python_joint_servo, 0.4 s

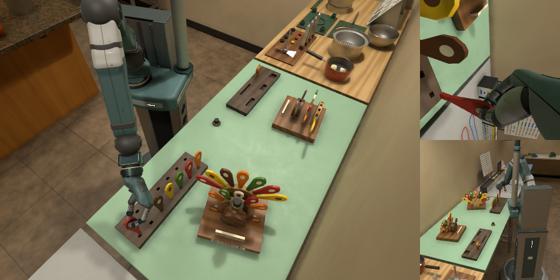R joints -25 31 120 -28 -61, 606 234 160, 69 -26 -67, 35 94 0, 2, tips 16 38 124, 21 56 125, 4 54 126. Torso joints 728. Base. Camera 801 528 920, -58 -16 -80, -27 96 1
arm.servo_j([-0.442, 0.541, 2.093, -0.496, -1.071])
arm.gripper.move(0.002)
arm.move_thumb(0.016, 0.038, 0.124)
arm.move_index(0.021, 0.056, 0.125)
arm.move_middle(0.004, 0.054, 0.126)
torso.move(0.728)
base.move(0.000, 0.000, 0.000)

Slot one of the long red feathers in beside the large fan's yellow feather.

arm.servo_j([-0.456, 0.500, 2.101, -0.466, -1.061])
arm.gripper.move(0.000)
arm.move_thumb(0.017, 0.058, 0.117)
arm.move_index(0.020, 0.044, 0.121)
arm.move_middle(0.005, 0.047, 0.122)
